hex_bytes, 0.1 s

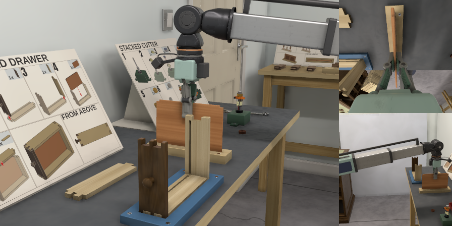R 47 241 1013, -1 100 -3, 45 3 89, 3. Camera 354, 0 23 97, 100 0 0

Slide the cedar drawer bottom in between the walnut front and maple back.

7F77D270A7FF7FD737FFF
